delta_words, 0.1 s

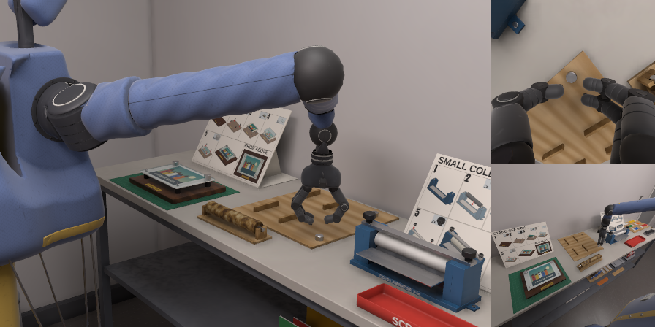R 216 708 1791, -1 100 0, -99 -1 11, 28, tips 0 -26 158, 15 25 160, -15 25 161. Camera 766, 0 29 96, 100 -1 0

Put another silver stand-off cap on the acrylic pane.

R right 5 down 5 near 6 tipaway 0 close 1t500500500i500500500m500500500
